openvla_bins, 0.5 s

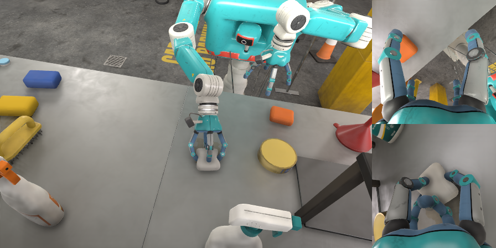R 66 99 683, 0 100 2, -7 -2 100, 0, tips 0 -21 123, 33 0 124, 0 -17 79, -33 0 124. L 282 -156 783, -5 65 76, -98 -18 8, 126, tips 0 73 123, 73 0 123, 0 -73 123, -73 0 123. Camera 595, 5 -65 -76

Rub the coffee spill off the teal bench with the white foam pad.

94 106 121 128 128 128 1 128 128 128 128 128 128 128 128 128 128 128 128 128 128 128 128 128 128 255 128 128 128 128 128 128 128 128 128 128 128 128
